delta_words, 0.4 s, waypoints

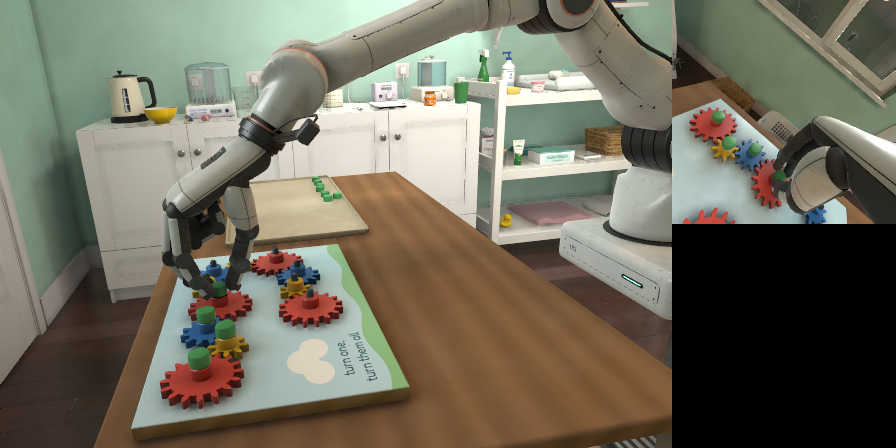R -175 284 638, 0 100 0, -96 0 -29, 14, tips 21 49 176, 34 84 178, 9 84 178, -14 60 79, -31 59 72. Base. Camera 348, -2 31 95, 100 5 0

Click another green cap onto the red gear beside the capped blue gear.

R down 8 cw 1 close 14t501511497i499495498m500496498r500500500l501500500 B500500500
